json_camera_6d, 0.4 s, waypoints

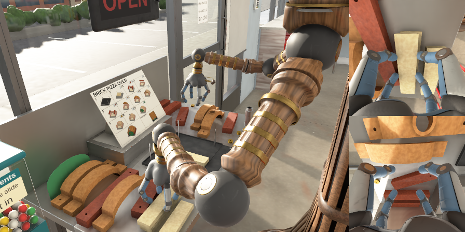R 126 -103 1714, -5 88 48, -97 8 -25, 92, tips 0 -56 179, 56 0 179, 0 56 179, -56 0 179. L -45 317 1056, -3 89 45, 97 -9 24, 77, tips 0 48 178, 45 -4 178, 1 -49 175, -48 2 178. Base. Camera 787, -4 -90 -43
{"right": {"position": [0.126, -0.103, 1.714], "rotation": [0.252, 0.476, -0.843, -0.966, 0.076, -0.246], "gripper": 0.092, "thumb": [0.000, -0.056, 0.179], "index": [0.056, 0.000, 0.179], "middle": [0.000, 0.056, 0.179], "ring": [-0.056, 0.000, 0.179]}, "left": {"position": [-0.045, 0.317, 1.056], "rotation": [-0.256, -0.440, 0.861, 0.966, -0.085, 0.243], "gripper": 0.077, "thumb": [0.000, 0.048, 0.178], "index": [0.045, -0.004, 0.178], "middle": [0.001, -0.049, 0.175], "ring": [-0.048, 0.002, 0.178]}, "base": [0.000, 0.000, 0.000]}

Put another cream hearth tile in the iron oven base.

{"right": {"position": [0.125, -0.103, 1.714], "rotation": [0.252, 0.476, -0.842, -0.966, 0.077, -0.246], "gripper": 0.092, "thumb": [0.000, -0.055, 0.179], "index": [0.056, 0.000, 0.179], "middle": [0.000, 0.056, 0.179], "ring": [-0.056, 0.000, 0.179]}, "left": {"position": [-0.041, 0.298, 1.051], "rotation": [-0.252, -0.436, 0.864, 0.968, -0.115, 0.224], "gripper": 0.056, "thumb": [0.000, 0.038, 0.175], "index": [0.027, 0.000, 0.172], "middle": [0.000, -0.037, 0.174], "ring": [-0.033, 0.000, 0.173]}, "base": [0.000, 0.000, 0.000]}
